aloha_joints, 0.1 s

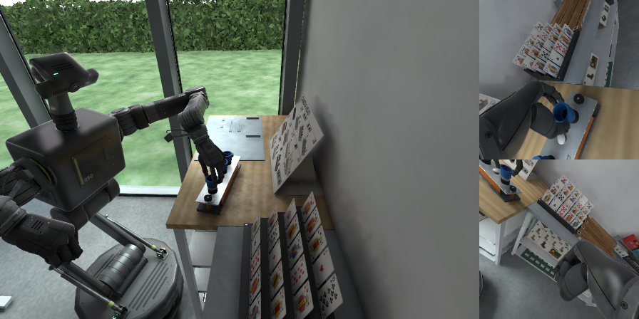R joints 121 93 -78 137 -82 80 -152, 344 -308 166, 0 0 -100, 94 33 0, 0, tips 21 44 80, 17 48 125, 6 43 74, -10 40 66, -22 39 59. L joints 110 48 -88 117 76 -68 44, 498 116 114, 1 2 -100, -87 49 0, 38, tips 15 -18 124, 24 -71 126, 6 -71 126, -10 -43 56, -22 -42 51. Torso joints 181. Base. Camera 837 -506 654, -29 78 -55, 94 33 -3
[1.928, 0.835, -1.542, 2.035, 1.319, -1.186, 0.760, 0.39, 0.015, -0.018, 0.124, 0.024, -0.071, 0.126, 0.006, -0.071, 0.126, -0.010, -0.043, 0.056, -0.022, -0.042, 0.051, 2.112, 1.629, -1.359, 2.396, -1.435, 1.403, -2.657, 0.00, 0.021, 0.044, 0.080, 0.017, 0.048, 0.125, 0.006, 0.043, 0.074, -0.010, 0.040, 0.066, -0.022, 0.039, 0.059, 0.181, 0.000, 0.000, 0.000]

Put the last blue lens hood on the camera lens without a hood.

[1.926, 0.836, -1.543, 2.036, 1.315, -1.184, 0.761, 0.24, 0.017, -0.041, 0.119, 0.023, -0.060, 0.124, 0.006, -0.060, 0.122, -0.010, -0.043, 0.056, -0.021, -0.041, 0.052, 2.112, 1.629, -1.359, 2.396, -1.436, 1.403, -2.657, 0.00, 0.021, 0.044, 0.080, 0.017, 0.048, 0.125, 0.006, 0.043, 0.075, -0.010, 0.040, 0.066, -0.022, 0.039, 0.059, 0.181, 0.000, 0.000, 0.000]
